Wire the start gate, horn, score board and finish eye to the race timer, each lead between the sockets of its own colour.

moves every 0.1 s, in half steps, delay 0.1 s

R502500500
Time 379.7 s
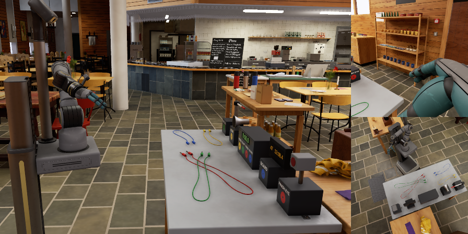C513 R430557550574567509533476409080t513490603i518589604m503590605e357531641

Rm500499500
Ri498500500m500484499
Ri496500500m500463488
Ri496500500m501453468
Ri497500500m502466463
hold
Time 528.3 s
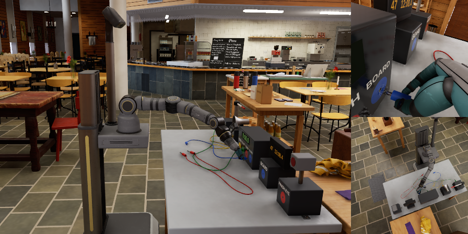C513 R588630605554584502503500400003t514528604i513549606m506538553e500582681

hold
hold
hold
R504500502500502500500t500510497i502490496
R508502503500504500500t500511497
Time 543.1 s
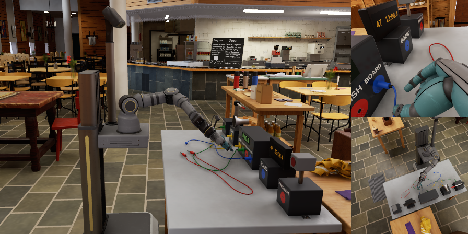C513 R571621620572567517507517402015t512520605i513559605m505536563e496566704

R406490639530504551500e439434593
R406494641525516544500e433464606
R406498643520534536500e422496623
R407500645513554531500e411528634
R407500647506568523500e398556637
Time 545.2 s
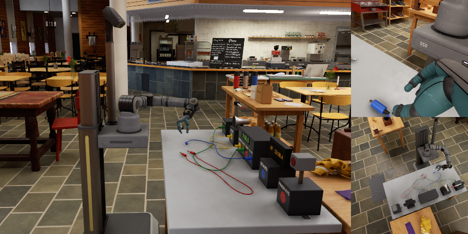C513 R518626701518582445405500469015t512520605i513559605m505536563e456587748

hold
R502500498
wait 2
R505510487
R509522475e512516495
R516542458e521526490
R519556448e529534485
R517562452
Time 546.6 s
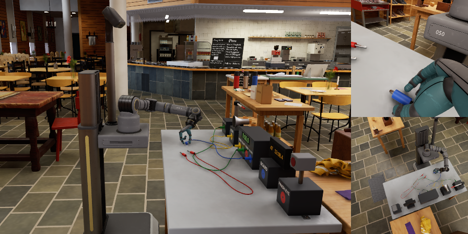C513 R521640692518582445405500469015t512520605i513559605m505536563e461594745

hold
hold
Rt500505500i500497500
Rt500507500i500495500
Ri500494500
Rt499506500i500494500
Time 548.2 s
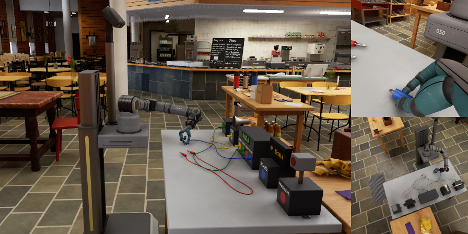C513 R521640692518582446405500469001t513530604i514551606m505537558e461594745

hold
hold
Rm500500497
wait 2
R502498498m500501498
R502492498
R502476498
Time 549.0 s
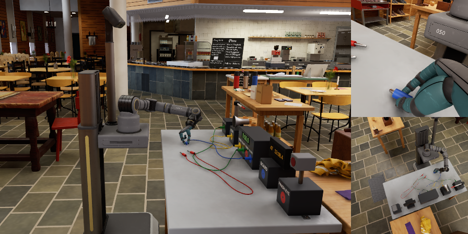C513 R521640692518582446405500469001t513530604i514551606m505538553e462594745

R506458495500496500500t502517493i503481492
R523438486500482500500t502511496i502487495
R547424471500464500500t502509497i500488496
R579422449500440500500e510480499
R606426435500422500500t504512496i500487495
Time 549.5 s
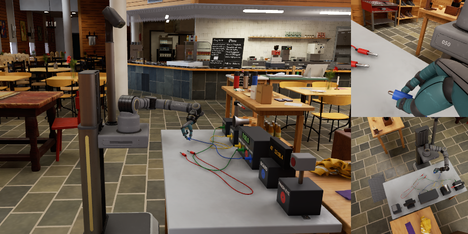C513 R527629688526582450411501454002t512530604i514551606m505538553e462589746

R625442423498408500500t504514495i502485494
R632458418498400500500t503516494i502483493
R638478415498396498500t503518493i503481493
R638498415498396498500t503520492i504480492e550462475
R634518418500400498500t503521492i503479491
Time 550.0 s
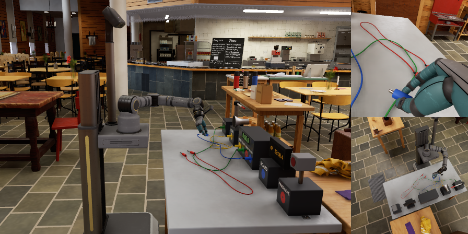C513 R554622674550583476457501410001t514530604i514550606m505538553e468583743

R625530423500408496500
R602532435500424496500
R575526452497444494500
R545516469
hold
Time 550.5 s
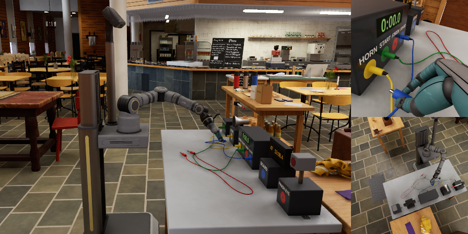C513 R573627663557582502503500400001t514530605i513550606m505538553e481572732

R509504493500492498500t502518493i503482493
R504502498t502512496i502488496
Rt501510497i501490497
hold
Ri502489496
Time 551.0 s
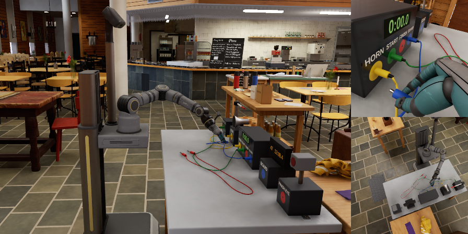C513 R574628662557582504507500400002t514530605i513551606m505538553e482570731

hold
B500495500
B500487500
B500477500
B500467500
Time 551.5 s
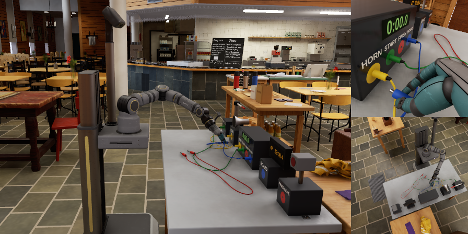C513 R574628658557582504507500400002t514529605i513551606m505538553e482570726

B500458500
B500451500
B500445500
B500439501
B500435501
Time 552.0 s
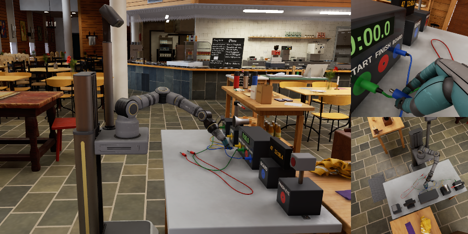C513 R576628631557582504507500400002t514529605i513551606m505538553e484570699

B499432500
B499430500
B500430500
B500432500
B500434500
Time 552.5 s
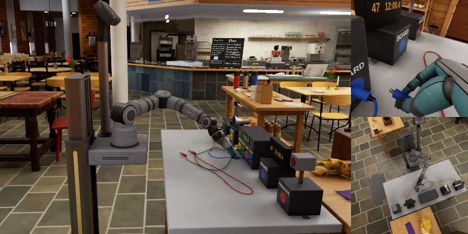C513 R578628594557582504507500400002t514529605i513551606m505538553e486570662

B500438500
B500444500
B500451500
B500458501
B500466501
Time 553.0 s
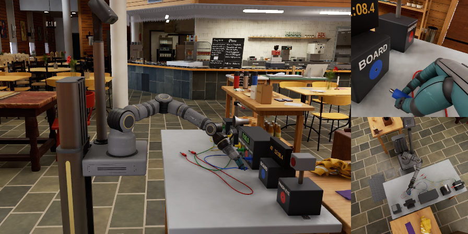C513 R580628565557582504507500400002t514529605i513551606m505538553e488570633

B500475500
B500485500
hold
hold
hold
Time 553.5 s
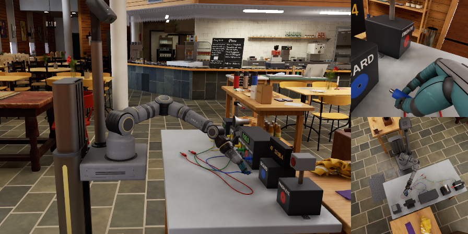C513 R581628558557582504507500400002t514529605i513551606m505538553e489570626

hold
hold
R512504501500498502500
R526508503501494506500
R545512506501492508500
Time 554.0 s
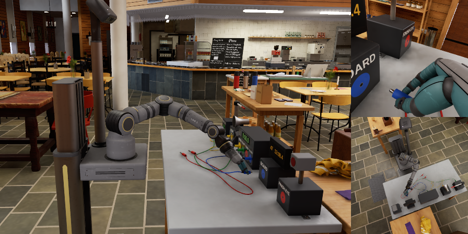C513 R582628559556583505508500400002t514529605i513551606m505538553e489571625

R557512506501490510500
R553510507501492508500
R541506504t501512496i502488496
Rt501514495i502486495
Rt500511497i501490497
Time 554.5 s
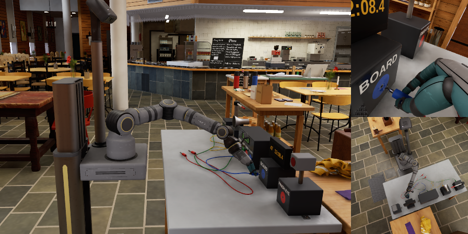C513 R591630560552585508513501401002t514529605i513551606m505538553e495575620

R504500500
Ri502489497
Rt501510496
hold
hold
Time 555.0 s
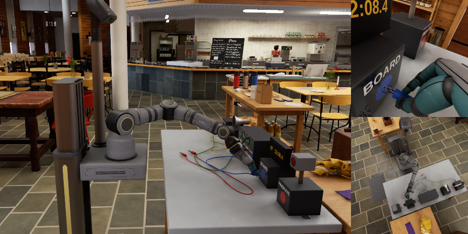C513 R592631560552585508513501401002t513530604i513551606m505538553e495575620

hold
R504500500500498500500
R508498499500496500500
R512498499
R514498499500496498500
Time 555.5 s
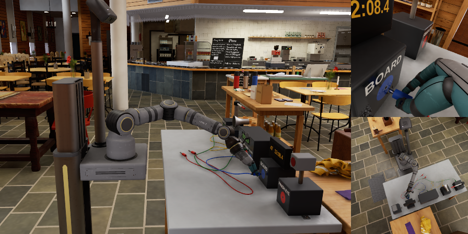C513 R593630560552585508514501401002t513530604i513551606m505538553e495575619

R514500501
R512500501
hold
hold
Rt502512496i502486495
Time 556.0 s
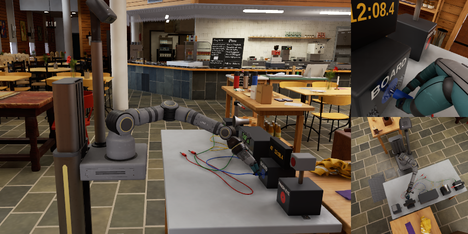C513 R594630560552585509515501401002t513530604i513551606m505538553e496576618

Rt503514495i502484494
Rt503516494i503483493
Rt503518493i503481492
Rt503523491i504477490
R504500500t504524490i505476489
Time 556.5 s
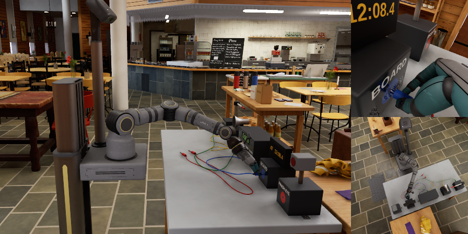C513 R594630560552585509515501401001t513530604i513550606m505538553e496576618

R506500501
R510500503i505475488
R512500503
R515500505
hold
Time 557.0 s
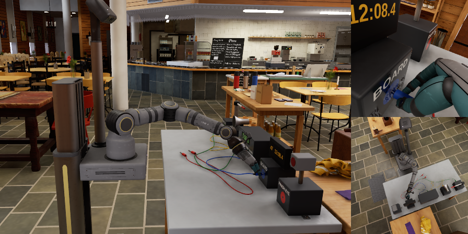C513 R595630560552585509515501401001t512531604i513550606m505538553e496576617

hold
hold
hold
R511502505
R511504505
hold
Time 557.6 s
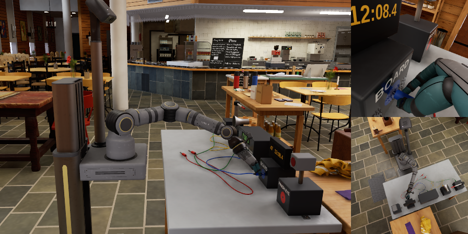C513 R595630560552585508515501401001t512531604i513551606m505538553e497577617

R511504507
R513504507
hold
hold
Rt507524489
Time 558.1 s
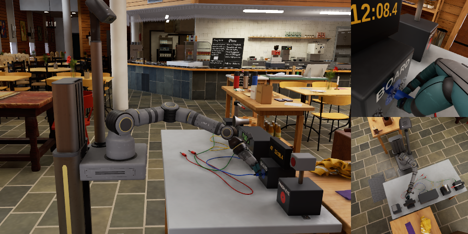C513 R596631560552585508515501401001t511531604i513551606m505538553e497577617

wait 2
R506500503t504512496i502487495
R504500500t500499500i500499500
R502500500i500501500
Rt500498500i500501500
Rt500498500i500501500
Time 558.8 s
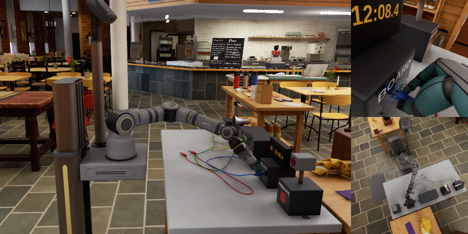C513 R596631560552585509515501401004t511529604i513553606m505538553e497577617

Rt500497500i500502500
Rt501495500i500504499m500499504
R498500498502502496500i500503499m500499503
R490498497502504482500i500501499m500499506
R482498498505506465500
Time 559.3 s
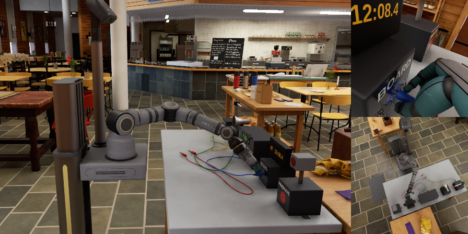C513 R596631560555583509515501401010t512524604i513557605m505536557e496576618

R476500496506506457500t501499500i500499500e477474528
R473506491506508455500m500501503e484440506
R468514485504510455500m500500502e505388447
R469514491501512452500m500500502e515376414
R474508503501508452500m500500502
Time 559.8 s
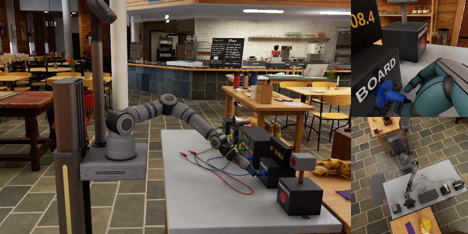C513 R591632558577563507509501400011t513522604i513556605m505536561e495562615

R485498512500504464500
R493496513502500478500
hold
hold
hold
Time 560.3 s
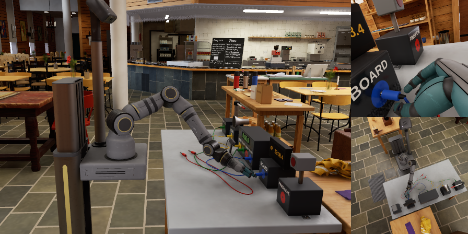C513 R589632560586550506507500400011t513522604i513556605m505536563e496557609

hold
R502502496t500503500i500496500
R501504494t500504500i500495500
Rt500504500i500495500
Rt500504500i501495500
Rt500504500i501495500
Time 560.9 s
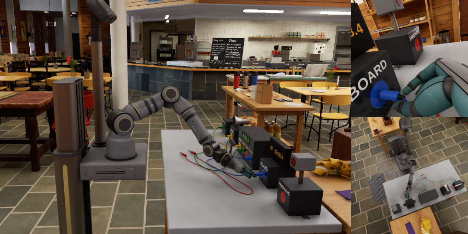C513 R590632559586550506507500400004t513527604i513550605m505537563e496557608

Rt500504500
Rt500504500i500498500
Rt501511496i502488495m500500499
Rt503525489i505474487m500500497
Rt504527486i506471484
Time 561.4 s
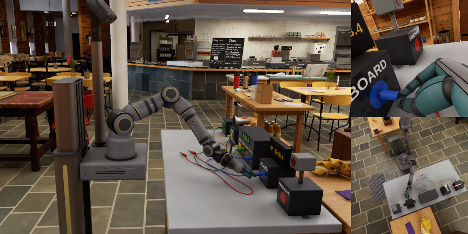C513 R590632559586550506507500400000t513532604i514546605m505537561e496557608

R500498500t504527486i506472483m500500497
R502496502t504526486m500500497
R504494502t503521490i505476487
R504494504t502519491i504477488m500500497
R507494505t502518492i504478489
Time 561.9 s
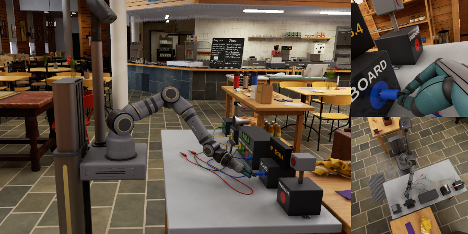C513 R590632559586550506507500400000t513534603i514545605m505537557e496557609

Rt502516493i504480490m500500497
Rt501514495i503482492
R506498503t501512496i503484493m500500498
Rt501511496i503485494m500501498
Rt501510496i503486494
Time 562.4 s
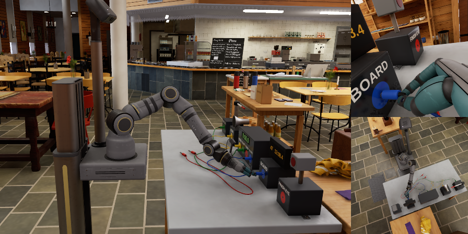C513 R590632560586550506507500400000t514534603i514546605m506537554e496557609

Rt500509497i501487495
Ri499487495
Rt500511496i501485494
R506500501t501510496i502486494
R506502503t501508497i501488495
